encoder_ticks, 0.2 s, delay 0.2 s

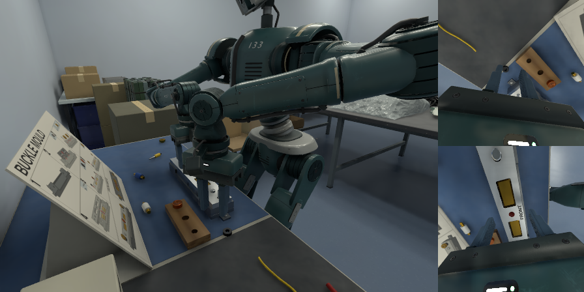R joints 67 9 -82 105 70 -99 3, 340 44 890, -1 1 -100, -100 1 1, 70. L joints 94 65 -107 114 -94 77 -100, 404 292 899, 0 1 -100, 50 -87 0, 35. Torso joints 396. Base. Camera 590 645 1188, -46 -81 -36, -86 50 -3
2815,2146,1115,3238,2841,920,2084,70,3119,2782,829,3348,974,2927,910,35,396,0,0,2048

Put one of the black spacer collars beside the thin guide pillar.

2864,2331,1127,3403,2915,926,2075,70,3083,2812,799,3443,906,2892,988,40,397,0,0,2048
